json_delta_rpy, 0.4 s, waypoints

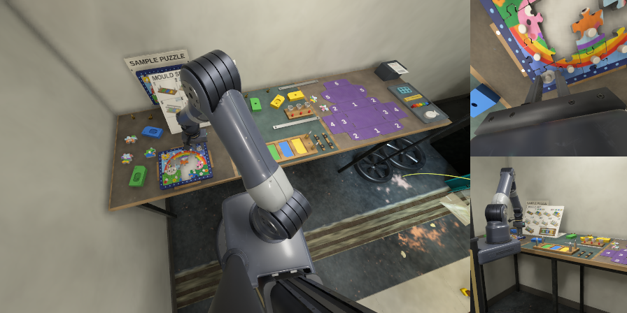R 469 267 33, 0 0 -100, 1 100 0, 26. Base. Camera 25 145 732, 46 -7 -89, -15 -99 0

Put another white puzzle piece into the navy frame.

{"arm": {"position": {"x": 0.1, "y": -0.9, "z": 18.0}, "rotation": {"roll": 0.0, "pitch": 0.0, "yaw": -0.2}}}
